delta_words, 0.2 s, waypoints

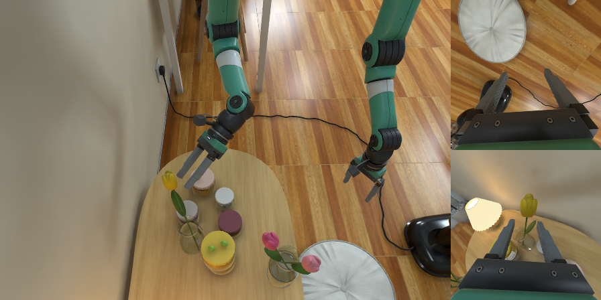R -121 724 421, -62 51 -60, -46 38 80, 48. L 420 925 495, -2 100 -9, -58 6 81, 80. Base. Camera 991, -2 81 58, 100 2 0

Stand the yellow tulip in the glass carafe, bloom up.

R left 21 down 20 near 18 tipaway 0 L right 0
